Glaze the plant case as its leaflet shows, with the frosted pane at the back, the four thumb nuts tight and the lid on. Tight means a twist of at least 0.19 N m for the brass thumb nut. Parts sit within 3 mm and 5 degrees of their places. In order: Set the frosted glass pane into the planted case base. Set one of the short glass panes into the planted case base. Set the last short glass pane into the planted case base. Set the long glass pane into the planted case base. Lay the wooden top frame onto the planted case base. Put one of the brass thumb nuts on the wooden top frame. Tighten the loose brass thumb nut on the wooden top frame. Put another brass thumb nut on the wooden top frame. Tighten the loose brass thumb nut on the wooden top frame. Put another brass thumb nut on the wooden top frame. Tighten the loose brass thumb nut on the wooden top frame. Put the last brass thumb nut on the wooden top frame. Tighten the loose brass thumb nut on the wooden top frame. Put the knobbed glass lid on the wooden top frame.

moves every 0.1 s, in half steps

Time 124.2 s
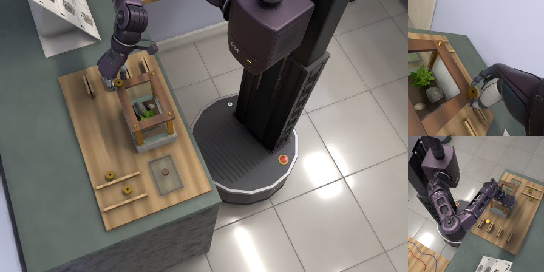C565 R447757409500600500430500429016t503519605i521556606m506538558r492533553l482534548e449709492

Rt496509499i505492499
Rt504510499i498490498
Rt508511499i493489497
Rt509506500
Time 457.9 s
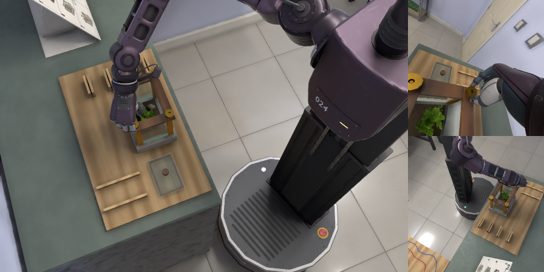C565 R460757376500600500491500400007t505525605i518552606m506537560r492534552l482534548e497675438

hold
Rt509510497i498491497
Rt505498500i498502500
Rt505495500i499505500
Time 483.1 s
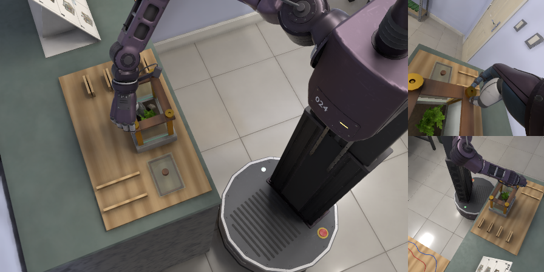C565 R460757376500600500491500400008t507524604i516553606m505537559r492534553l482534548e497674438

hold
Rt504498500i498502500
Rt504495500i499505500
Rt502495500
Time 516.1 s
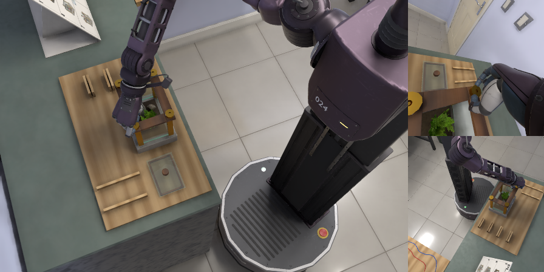C565 R461760376500600500464500407010t510523592i515553592m506537553r492536547l482535543e497674439

hold
R501500498500500500500
hold
hold
Rt507514493i502488494
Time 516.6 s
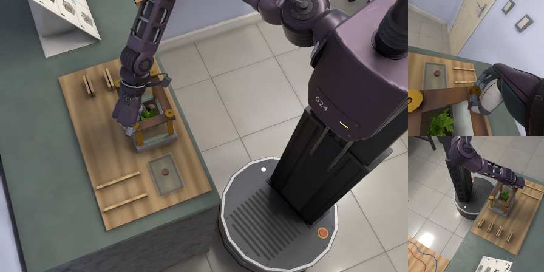C565 R461760376500600499466499406010t512523592i515553592m506537553r492536547l482535543e497674439

Rt501502499i500498499
Rt500498500i500502500
Rt499496501i499504500
Rt500492499i499509499m500500501r500499501l500500501
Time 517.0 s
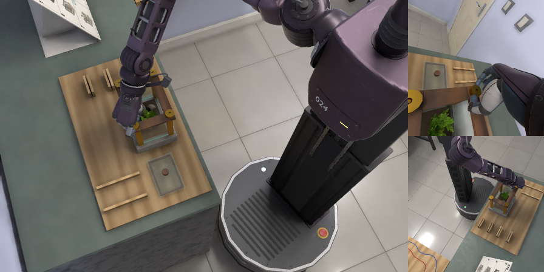C565 R461761376500600499466499406013t511521592i515555592m506537553r492536547l482535543e497674439

Rt501492499m500499505r500498503l500498502
Rt502497498i499505499m500499506r500499505l500498504
Rt502501499i499501500m500499506r500499503l500499503
R503492497m500500505r500500502
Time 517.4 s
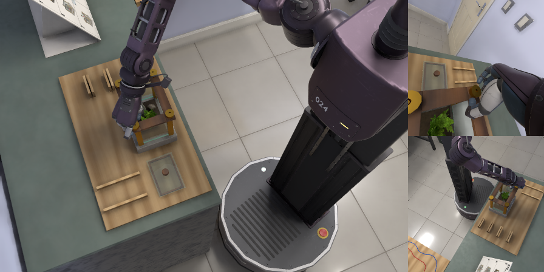C565 R461761376500600499465500406022t513515591i514562591m506536559r492534551l482533546e497674439

R503480497t501502500r500500502l501500501
R503470497l500500501
R502470499r500500502l500500501
R503476497r500500502l500500501
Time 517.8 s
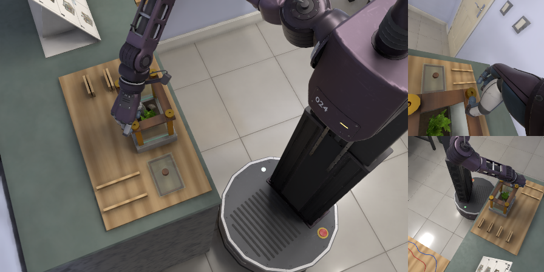C565 R461756376500600499465499406020t514517591i514562592m506536562r492534553l482533548e499672441

R503488497l501500501
Rr500500502l501500501
R501498498l500500501
Rl500500501
Rl500500501
Rt500499502i500502503m500500502
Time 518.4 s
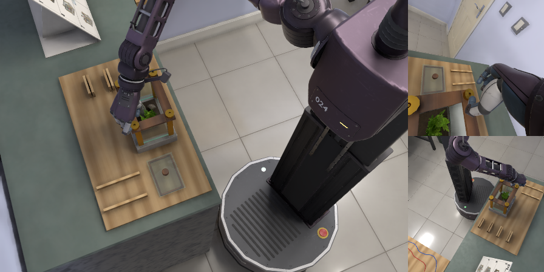C565 R461754376500600499465500406020t514517591i514562592m506536562r492534555l482533549e499671441

Rt501493509i501509510m499503515
Rt500483513i501519513m498518534
Rt501476510i503520509m499538539
Rt499480504i505514503m501546527
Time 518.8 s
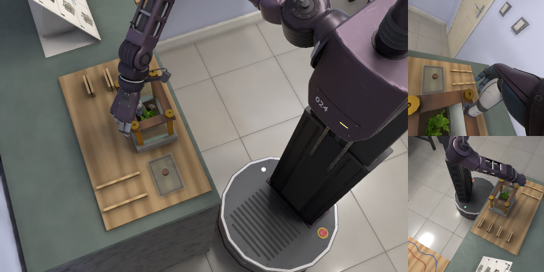C565 R461754376500600499465500406043t514506602i514578604m504544588r492534556l482533550e499671441

Ri505506500m502537510
Ri503504499m501520500
Rm500508499
hold
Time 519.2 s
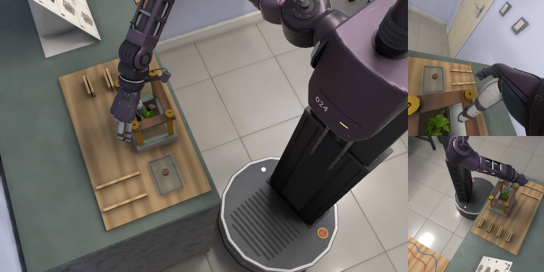C565 R461754376500600499465500406081t513490603i519589604m505589605r492534556l482533550e499671441

hold
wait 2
R508478491498512499500t499512501i500489501m500492500
R516460485494524495500t499516501i500485501m500488500
R529466470494532493500i501486501m500488500
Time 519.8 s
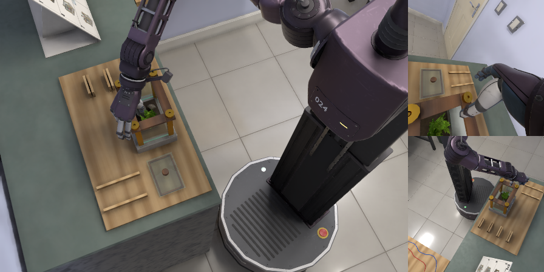C565 R462750375502600498458498409069t513500605i519579605m505583605r492534556l482533550e500670443

R542486458494536493500t500511500i501488500m500488500
R546506451492536494500t500511500i500488500m500488500
R543518449492536494500t500507500i500494500m500488500
R539532455492538494500t500505500i500495500m500495500
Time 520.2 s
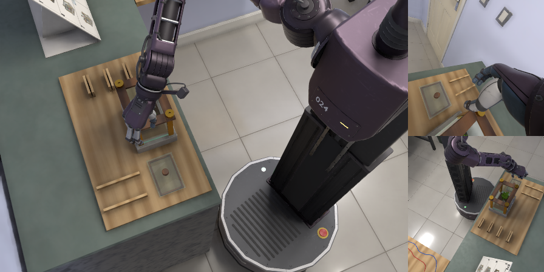C565 R470750367504600493439497421044t512512605i520566605m505569605r492534556l482533550e499672442

R534542461490538495500t500499500i500499500m501500500
R529550466490538495500t501508499i499494499m500497499r500500499
R525554472489538493500t500501500i500499500m500497500r500499500
R521562479491538492500t501509499i500495499m500494499r500500499
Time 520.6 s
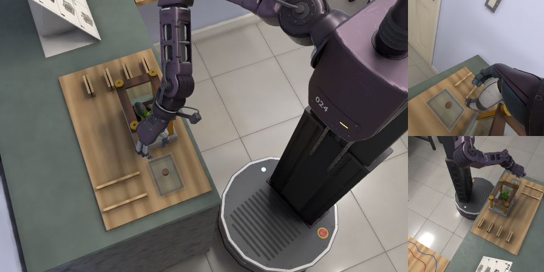C565 R477760359506599484418496442033t513517604i519562605m505564605r492534555l482533550e495680435

R516564485492536494500t500498500i500502500m500499500r500500501
R513566488492536494500i500502500m500501500e493552462
R510566491492536494500
R507568494492536494500
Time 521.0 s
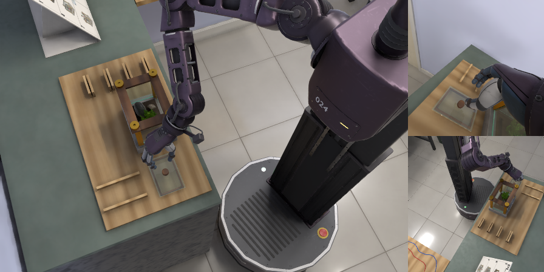C565 R479774356506597476406497465035t513516604i520563605m505563605r492534556l482533550e494691427

R505566496494536493500
R504554499494530495500
R504540499495522497500
R502522499498512499500
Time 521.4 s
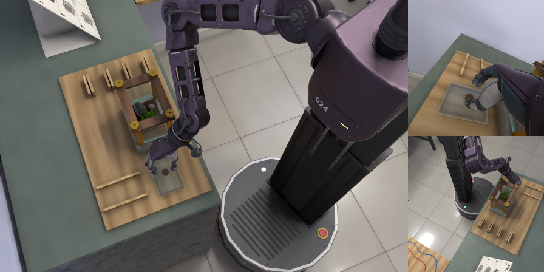C565 R480786355504596471401500486036t513515604i520563605m505564605r492534556l482533550e496701422

hold
R502500499
hold
hold
R500512500
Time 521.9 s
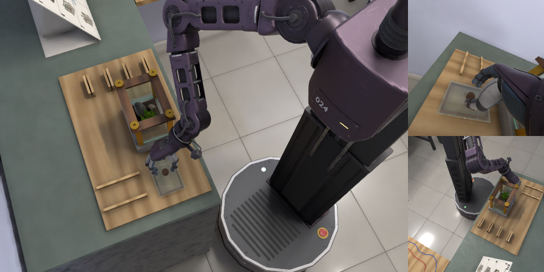C565 R480787355503595470401500488036t513515604i520563605m505564605r492534556l482533550e496701422

R499522502
R501526502
R502522499e501508489
hold
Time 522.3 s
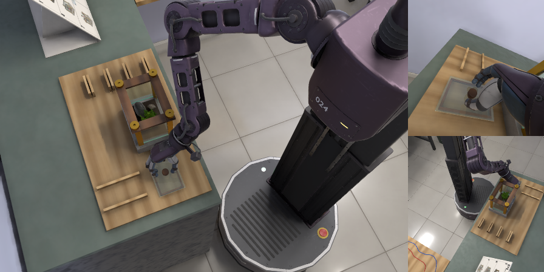C565 R480792356504595471401500488036t513515604i520563605m505564605r492534556l482533550e497704420

R501504498
hold
hold
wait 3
R500498500
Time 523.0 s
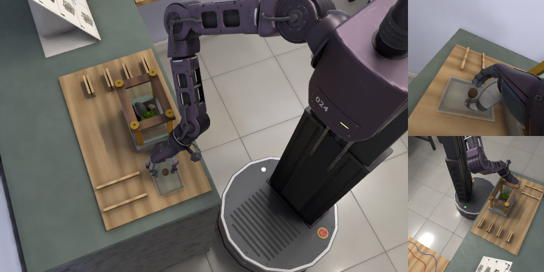C565 R480792356504595471401500488036t513515604i520563605m505564605r492534556l482533550e497704420

hold
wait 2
Rt500505500i500496500m500496500
hold
Ri500496500m500496500
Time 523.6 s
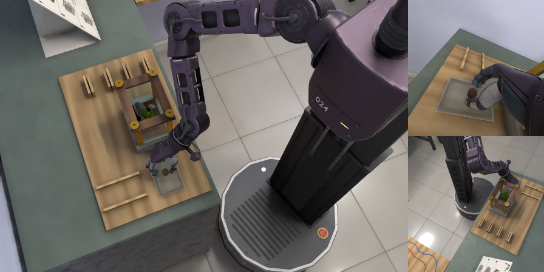C565 R480792356504595471401500488030t513519604i520561605m505561605r492534556l482533550e496704420

Rt500504500i500496500m500496500
Ri500496500m500496500
Rt500503500i500496500m500496500
Rt500498500i500496500m500496500
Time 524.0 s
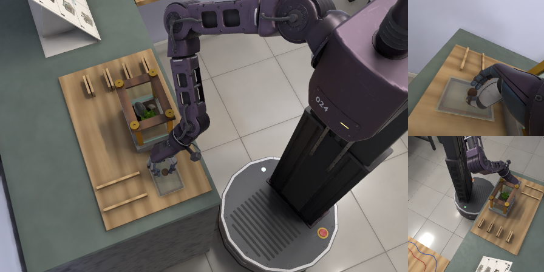C565 R480792356504595471401500488023t513521604i520557605m505557605r492534556l482533550e496704420

Ri500496500m500496500
Ri500496500m500496500
Ri500496500m500495500
Ri500495500m500495500
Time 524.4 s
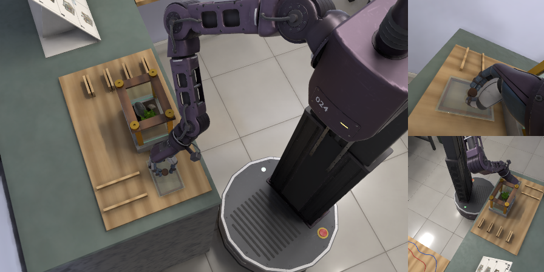C565 R480792356504595471401500488019t513519604i520551605m505551605r492534556l482533550e496704420

R502500499i500495500m500495500
Ri500495500m500501500
Ri500495500
Rt500503500i500499500m500498500r500500499
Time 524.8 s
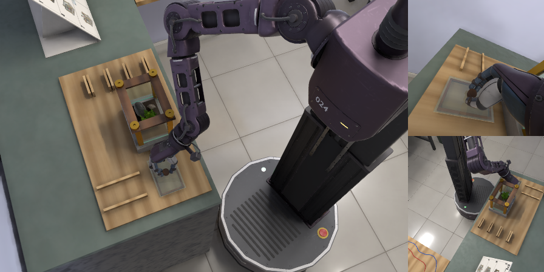C565 R480792356503595471401500488017t513519604i520547606m505550605r492534556l482533550e496704420

Rt500508499i499497499m500495499r500500498l500500499
Rt500507499i499498498r500500497l500500498
hold
Rt500507498i499496498r500500498l501500498
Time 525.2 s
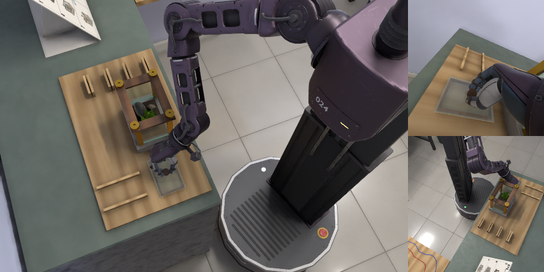C565 R480792356504595471401500488014t513520604i520547605m505548605r492534553l482533548e497704420

Rt501508498m500496498r500500498l501501498
Rr500500498
Rr500500498l500500498
Rm499496498r500500498l500500498
R501494498
R501466498r500501498l500501498
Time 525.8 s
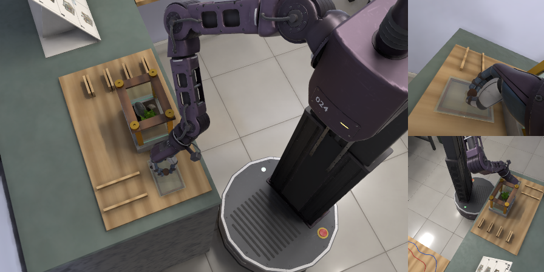C565 R480792356504596471401500488014t513521604i520547605m505547605r492534550l482534545e496704420

R499434498
R500406500
R502392499t500509498r500501499
R504388499t500510498i499495498m500495498
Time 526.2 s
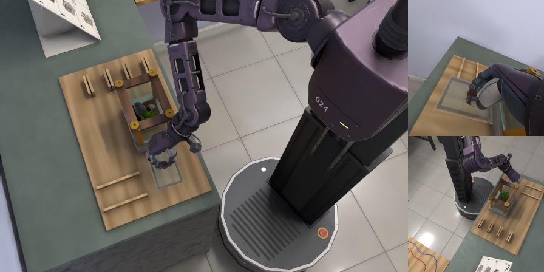C565 R479774356503596471401500488014t513521604i520547605m505547605r492535548l482535543e495694426

R501386498t500512497e495438531
R501386498r499501499e497436530
R501388502l500501499
R492400523m500494497
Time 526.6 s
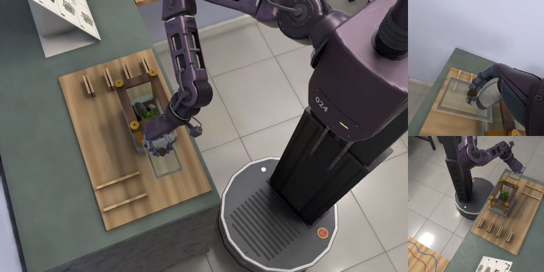C565 R479751356503596471401500488013t513521604i520547605m505548605r491536547l482535543e494682433

R483418549
R475450576
R468478595
R465496605500502500500
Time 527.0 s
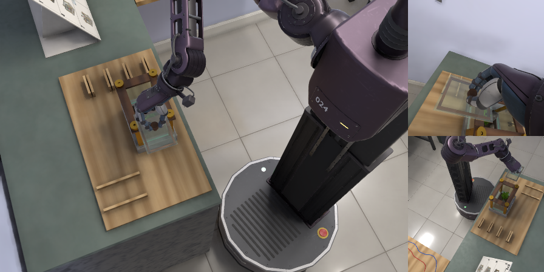C565 R474740371503595470401500488013t513521604i520547605m506548605r491536547l482536543e504668446

R465506605
R464518603
R467530593
R476542568
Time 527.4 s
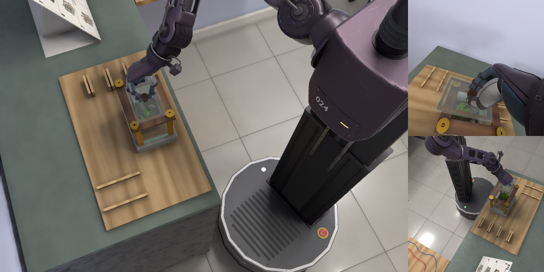C565 R467743392503595470401500489013t513521604i520547605m506548605r491536547l482536543e513659454

R486548538
R495532512
hold
R501500498
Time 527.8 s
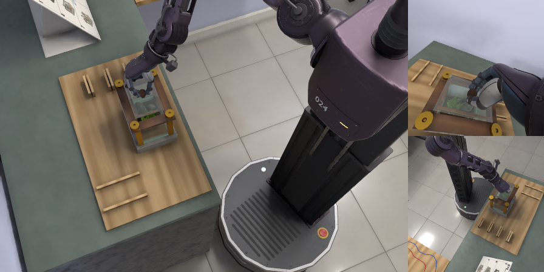C565 R465750397503595470401500489013t513521604i520547605m506548605r491536547l482536543e512661453

hold
hold
R501500498502498501500
R501504498506496500500
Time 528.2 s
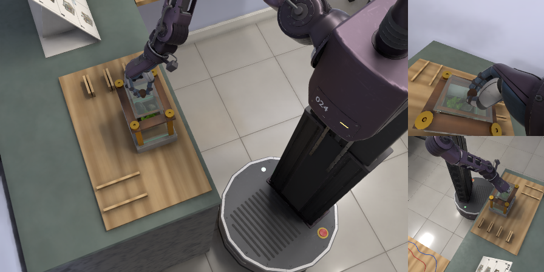C565 R465750397503596471401500489013t513521604i520547605m506548605r491536547l482536543e512661453

R501506498506496500500
R501508498
R501510498502498499500
R501510498
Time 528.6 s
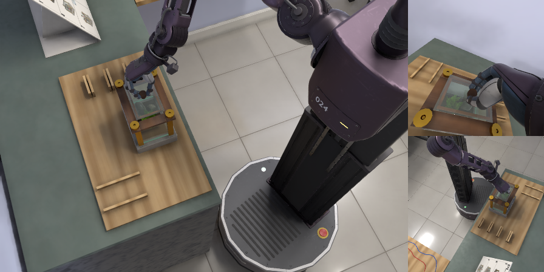C565 R465752397504596474401500487013t513521604i520547605m506548605r491536547l482536543e511662453

R499510498
R499508498
R501508498
R501508498
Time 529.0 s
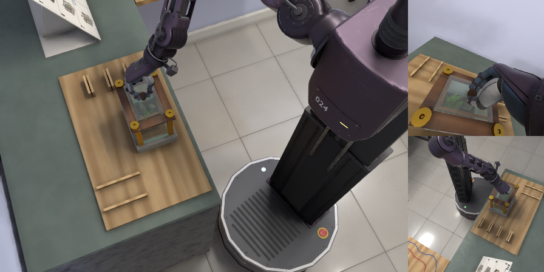C565 R465754397504596474401501486013t513521604i520547605m506548605r491536547l482536543e510663452

R501508498
R501508498t501512497i499496499
R499498498
R499498498
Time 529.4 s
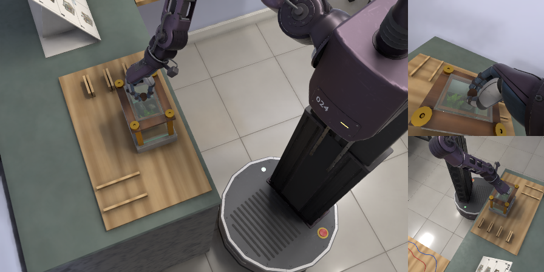C565 R465755397504596474401500486013t513521604i520546605m505547605r491536547l482536543e510664452

hold
hold
hold
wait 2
R504500499
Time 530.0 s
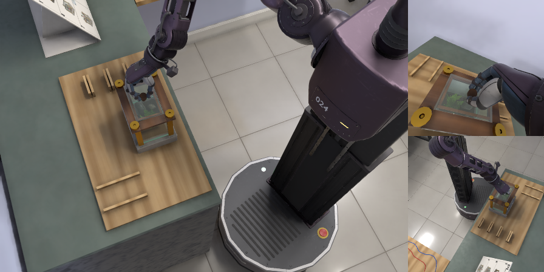C565 R465755397504596474401500486013t513521604i520546605m505547605r491536547l482536543e510664452

hold
R504500499
R504502499
hold
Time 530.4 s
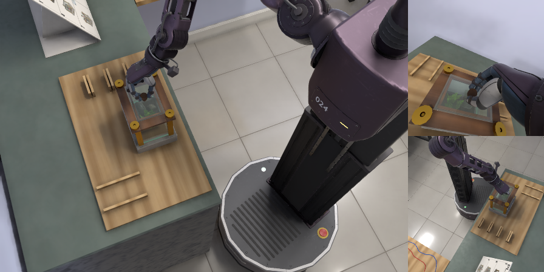C565 R466755397504596474401500486013t513522604i520547605m506548605r491536547l482536543e510664452

R501504498
R499504496
hold
R502498499
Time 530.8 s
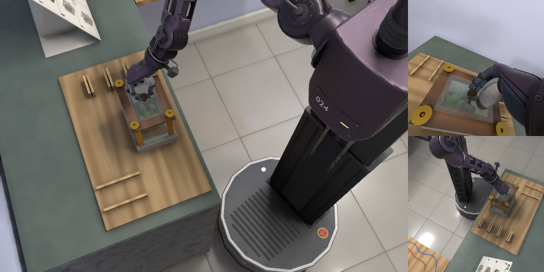C565 R465755397504596474401501486013t513522604i520547605m506548605r491536547l482536543e510664451

hold
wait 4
R501500498t501507498i499497499m499496498
Rt500502500i500499500m500499500
Rt500498500i500502500m500502500
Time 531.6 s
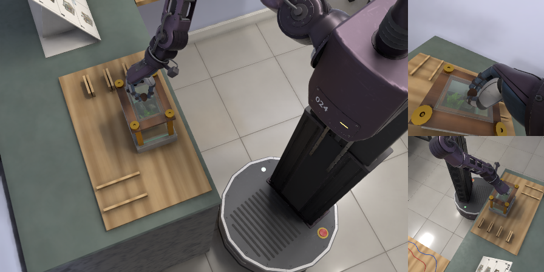C565 R465755397504596474401501486015t513521604i520548606m505548605r491536547l482536543e510664452

Rt500496500i500504500m501504500
Rt500494500i500509500m500509500r500500501l500500501
Rt500489500i500518500m500518500l500499503
Rt500494500i500515500m500514500r500498505l501498504
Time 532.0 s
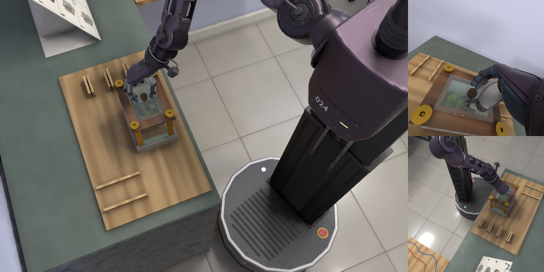C565 R466755397504596474401501486036t513513604i520561606m506562605r491536548l481535544e510664452

Rt500498500i500509499m500508500r500499503l500499503
Rr501497504l501499504
Rr500498503
Rr500499503l501499502
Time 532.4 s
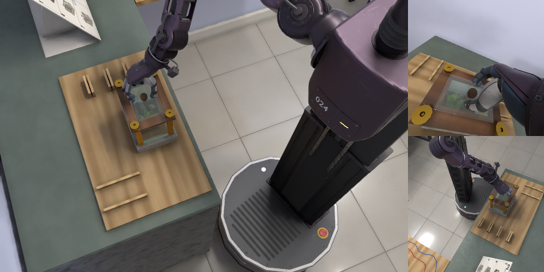C565 R466755397504596474401501486041t513513604i520566605m506566605r492533554l482533549e510664452

Rl500500501
Rl500500501
Rr500501501
hold
R501498498t500498500i500502500m500503500
R501474498t500495500i500505500m500505500
R500442500
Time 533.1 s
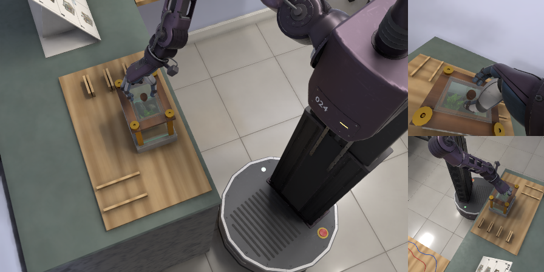C565 R465752397504596474401501486047t513510604i520569605m506569605r492534555l482533550e510663452

R499418504
R497408511
R494406521
R488410531
